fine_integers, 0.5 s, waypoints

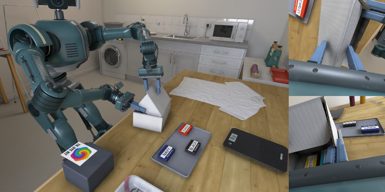R 526 -97 100, 97 0 -23, -1 -100 -1, 2. L 540 -6 157, 17 -1 -99, -98 -3 -17, 48. Base. Camera 755 -752 506, -30 85 -44, 94 34 3
52597,-9742,9977,-24537,214,-19514,225,53968,-561,15700,-21688,21001,-1940,4830,0,0,0

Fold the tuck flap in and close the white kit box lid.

52600,-9739,10083,-24542,211,-19513,1844,54023,-478,15477,-21703,20997,-1918,4822,12,-1,0
